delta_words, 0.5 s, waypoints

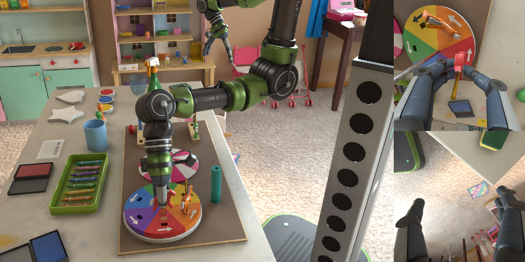R 97 531 1641, -1 100 1, -76 -2 65, 126, tips 0 -75 146, 12 74 147, -12 74 147. L -88 584 684, -1 99 12, 14 13 -98, 6, tips 0 13 144, 12 -11 146, -12 -10 146. Base. Camera 707, 0 50 87, 100 0 0

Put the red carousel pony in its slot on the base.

R right 0 L down 8 tipaway 0 close 6t500483492i500515493m500516493 B500500500
